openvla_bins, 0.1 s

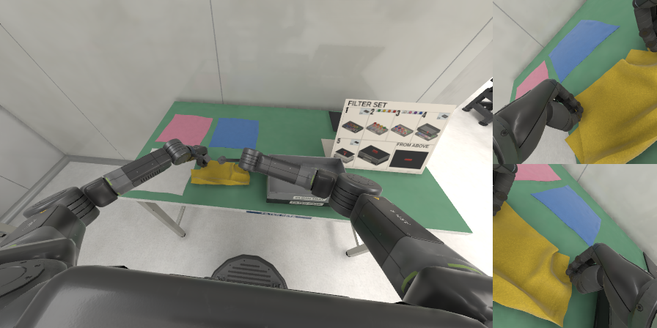R 2 21 765, 0 60 80, 2 -80 60, 0, tips 16 44 120, 26 47 124, 5 43 121, -10 40 62, -21 40 56. L -201 -1 782, 0 61 79, -25 77 -59, 0, tips 15 -37 123, 23 -43 123, 5 -42 122, -10 -40 63, -21 -39 57. Base. Head 6 52. Camera 631, 0 -61 -79

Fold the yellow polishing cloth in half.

128 128 128 128 128 128 0 128 128 128 128 128 128 128 126 128 128 128 127 128 128 127 128 128 128 128 128 128 0 128 128 128 128 128 128 128 128 128 128 128 126 128 127 127 128 128 128 128 128
